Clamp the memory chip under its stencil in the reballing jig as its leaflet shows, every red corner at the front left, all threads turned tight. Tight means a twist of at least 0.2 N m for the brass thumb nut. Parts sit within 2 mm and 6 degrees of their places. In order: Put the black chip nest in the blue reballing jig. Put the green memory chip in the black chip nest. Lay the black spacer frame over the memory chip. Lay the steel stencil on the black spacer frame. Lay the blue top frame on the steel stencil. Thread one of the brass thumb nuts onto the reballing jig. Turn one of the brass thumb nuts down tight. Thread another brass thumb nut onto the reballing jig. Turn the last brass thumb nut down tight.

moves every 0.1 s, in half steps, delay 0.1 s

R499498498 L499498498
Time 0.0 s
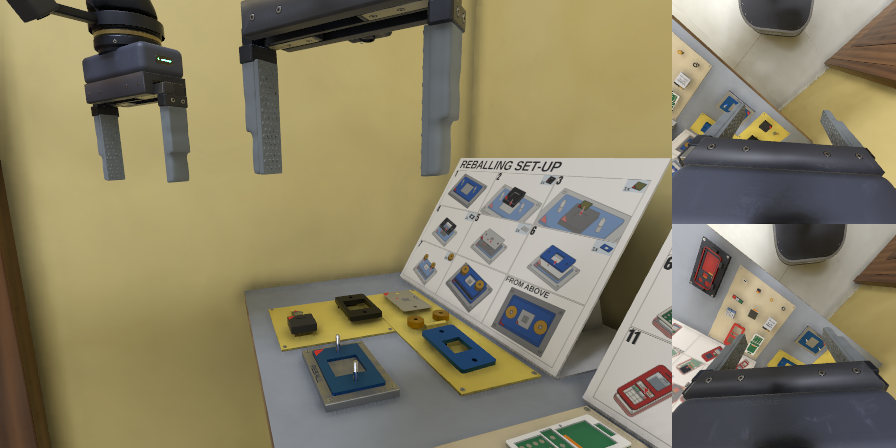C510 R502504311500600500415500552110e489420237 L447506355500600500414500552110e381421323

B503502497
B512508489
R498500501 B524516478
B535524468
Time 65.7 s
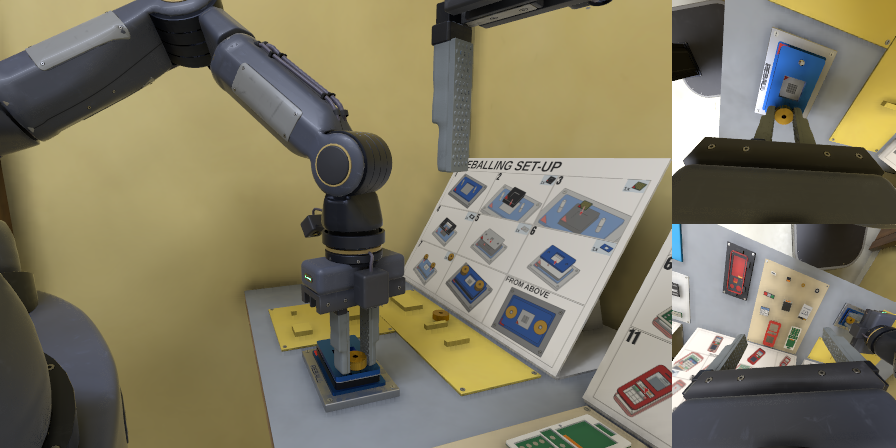C510 R529503299500600500433500574110e471419253 L505562353500600500595500530025e452457388

L499500499500624500500
L499500499500624500500
L499500499500622500500
L499500499500626500500e498532528
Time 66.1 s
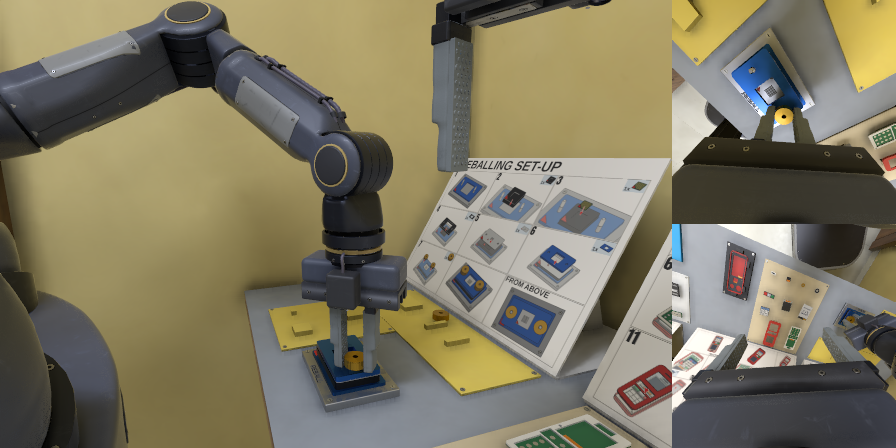C510 R529503299500600500433500574110e471419253 L505562353500600500582500443025e452463394

L499500499500614500510
L499500499500574500507
hold
hold
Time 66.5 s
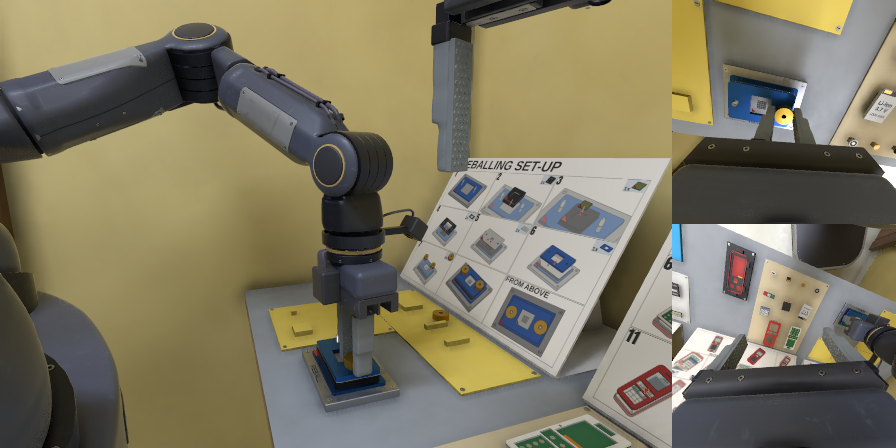C510 R529503299500600500433500574110e471419253 L505562353500600500540500408025e451466397

L499500499500500500500
L497500500
L496498502500492500500
L497498500500450500500
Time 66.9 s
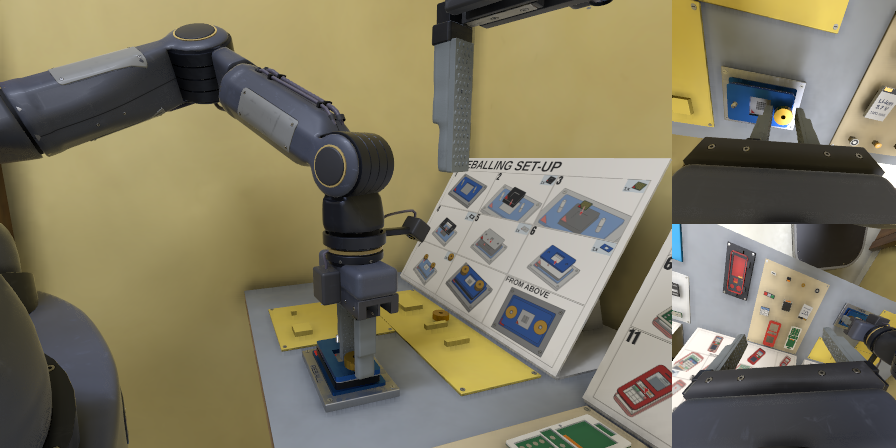C510 R529503299500600500433500574110e471419253 L505562353500600500542500409032e451466397

L497498500500404500500
L497498500500382500500e501478482
L497498500499374499500
L497500500500378500500
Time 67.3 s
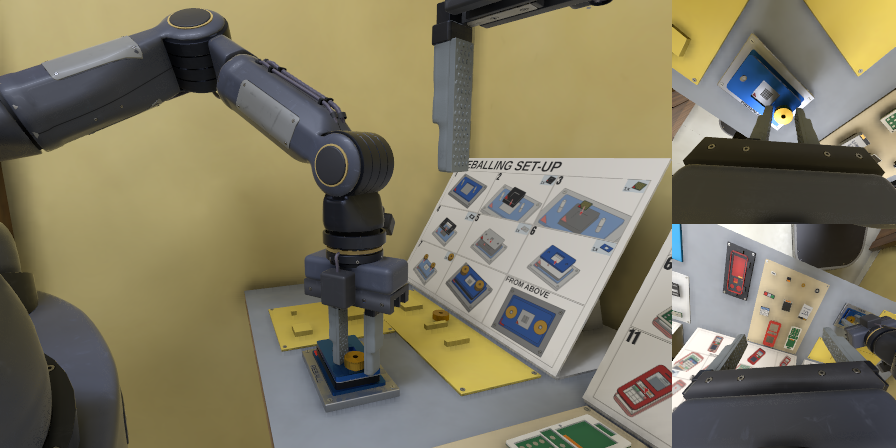C510 R529503299500600500433500574110e471419253 L505562353500600500593500464032e452462393

L497498500500374500500
L499498501500374500500
L497498500500376500500
L499498499500378500500e503478470
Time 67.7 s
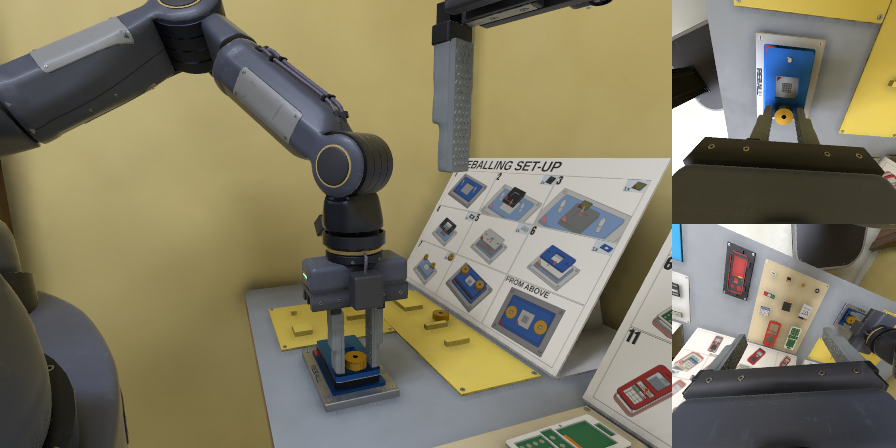C510 R529503299500600500433500574110e471419253 L505562353500600500586500552032e452456386

L499498499500378500500
L497498500500378500500
L497498500501376499500
L497498500501376499500
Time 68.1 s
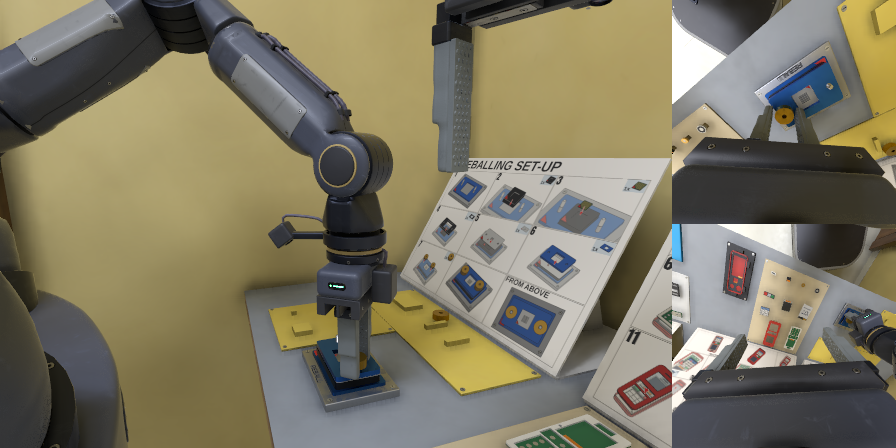C510 R529504299500600500433500574110e471419253 L505562353500600500513500599032e452451378

L497498500499376499500
L499498501499376499500
L497498500500378500500
L497498500500376500500e501490457
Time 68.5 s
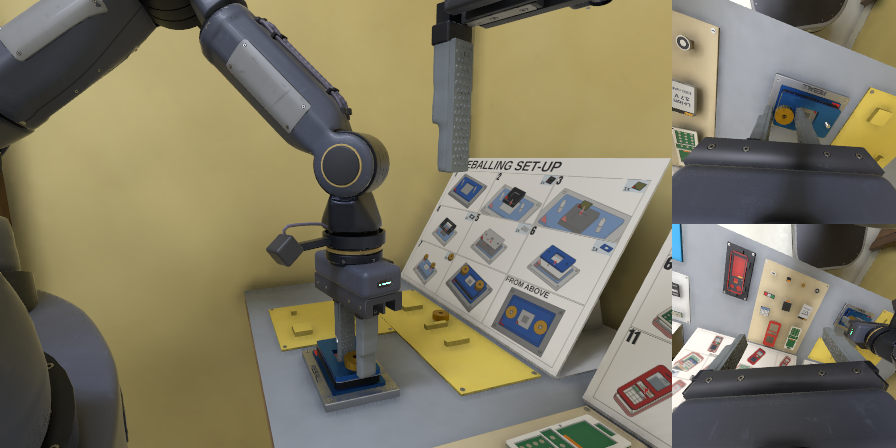C510 R529503299500600500433500574110e471419253 L505562353500600500430500572032e453447368

L497498500500378500500
L497500503500376500500
L497498500500376500500
L499498499501378499500
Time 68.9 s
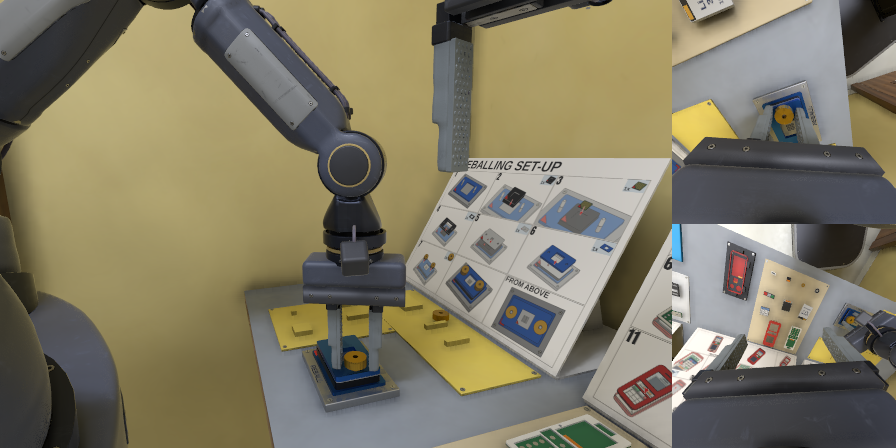C510 R529503299500600500433500574110e471419253 L505562353499600500401499490032e453445359

L499498499501378499500
L497500500500380497500
L497500500499388499468e501502460
L497498500500424500500
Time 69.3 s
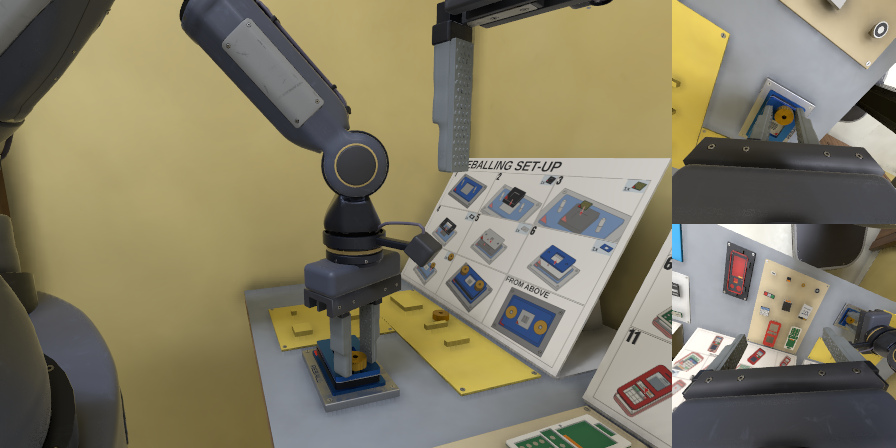C510 R529503299500600500433500574110e471419253 L505562353500600500443500418032e453445348

hold
hold
hold
hold
L497500500500550500500
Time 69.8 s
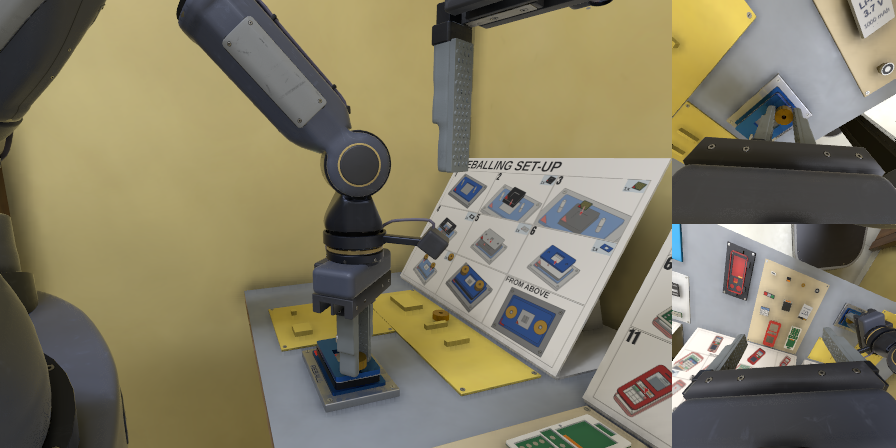C510 R529503299500600500433500574110e471419253 L505562353500600500454500411025e453445347

L497500500500600500500
L497500500500620500500
L497500500500622500500
L497500500500624500500e500506559
